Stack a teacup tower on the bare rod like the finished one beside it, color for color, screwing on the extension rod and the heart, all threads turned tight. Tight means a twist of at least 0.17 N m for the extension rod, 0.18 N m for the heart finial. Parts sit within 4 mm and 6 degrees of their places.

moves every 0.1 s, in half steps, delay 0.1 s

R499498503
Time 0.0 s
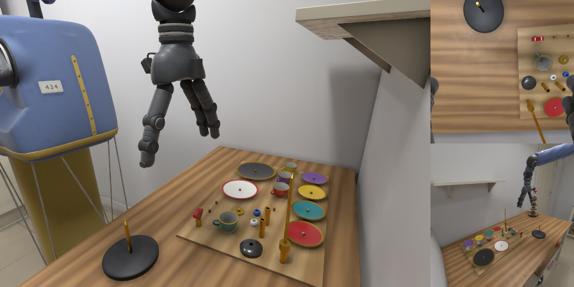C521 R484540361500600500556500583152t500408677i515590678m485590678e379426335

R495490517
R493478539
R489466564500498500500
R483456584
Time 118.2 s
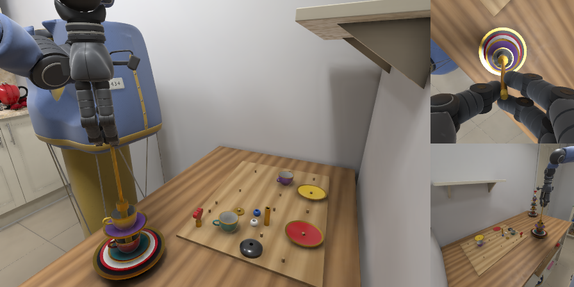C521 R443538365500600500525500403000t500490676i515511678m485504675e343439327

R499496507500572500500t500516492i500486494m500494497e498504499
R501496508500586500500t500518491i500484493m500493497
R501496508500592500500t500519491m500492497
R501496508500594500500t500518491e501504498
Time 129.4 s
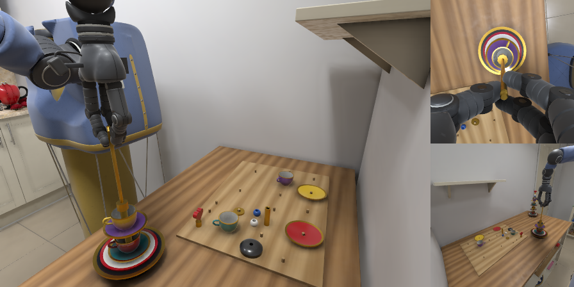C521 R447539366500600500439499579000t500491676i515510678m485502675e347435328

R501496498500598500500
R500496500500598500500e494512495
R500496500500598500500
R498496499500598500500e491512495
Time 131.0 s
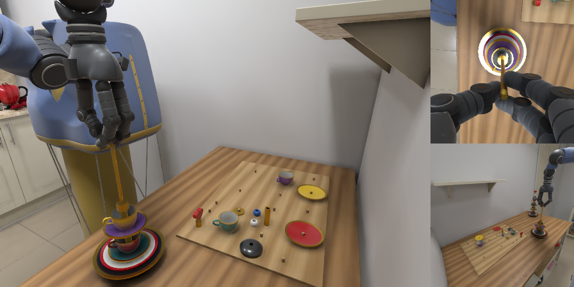C521 R444539364500600500583500444000t500491676i515510678m485502675e343440326

R500496503500518500500t500516492i500484492
Rt500507497i500492497m500497499
Rt500499500i500501500m500501500
Rt500499500i500502500m500502500
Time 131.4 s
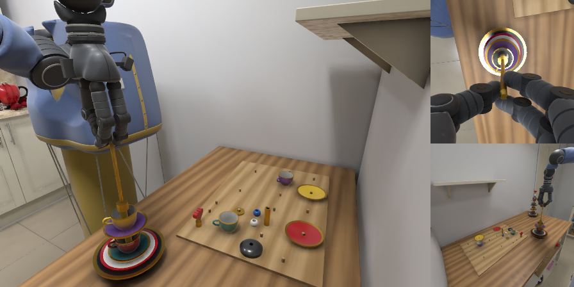C521 R444539364500600501578500438000t500490676i515510678m485502675e343441326

Rt500498500i500503500m500503500
Rt500497499i500504500m500504500
R501498506t500493500i500507500m500510502
Rt500493500i500505500m500511502
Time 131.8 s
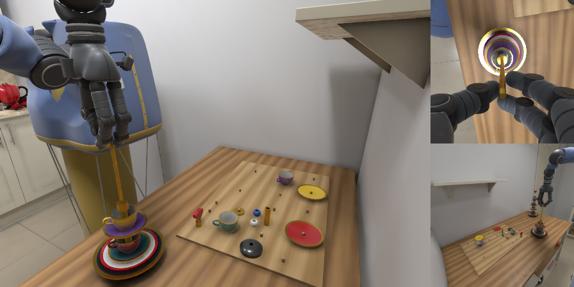C521 R444539364500600501578500438003t500485676i515515678m485507675e343441326

Rm500509502
Rt500499500m500506501
Rm500503501
Rm500502501
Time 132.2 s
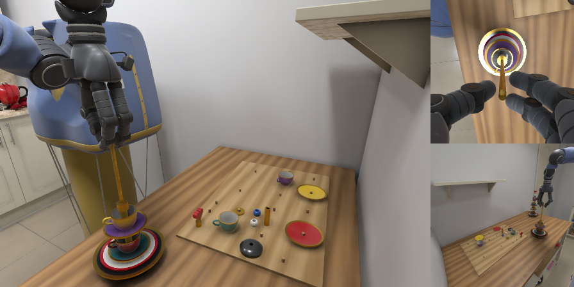C521 R444539364500600501578500438014t500481676i515518678m485516678e343441326

hold
R500496503498482499500
R502496501498458499500e494500501
R503498502500434500500
R506496502500416500500e500500500
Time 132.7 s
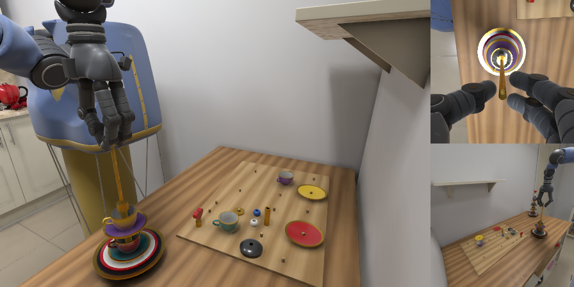C521 R444539364501600500590500456014t500481676i515518678m485517678e343440326

R506498502500408500500
R505496504498406499500e500502500
R505496504498406499500
R505496504500404500500e502498501
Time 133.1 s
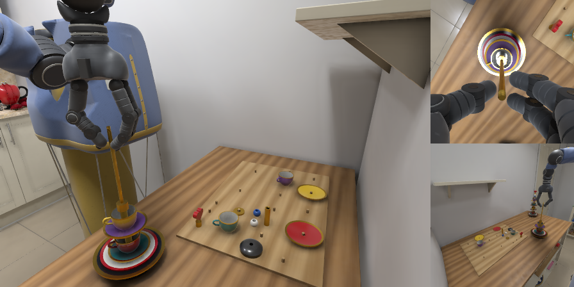C521 R446539364501600501597499523014t500481676i515518678m485517678e344439327

R505498507500404500500
R505498509498402499500e502498501
R504498508498402499500e502496501
R502496507500402500500e502498501
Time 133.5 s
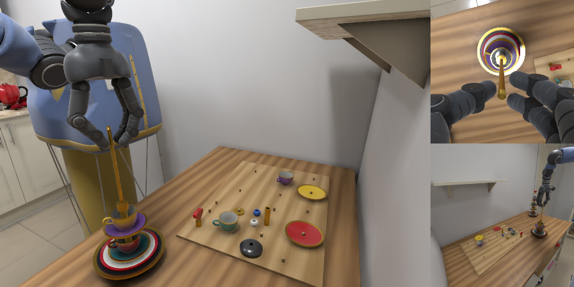C521 R447539364500600501557499582014t500481676i515518678m485517678e346437328

R501496508500402500500
R500498510500402500500e500502500
R499498512498402499500e499498502
R497496510498402499500e496498502
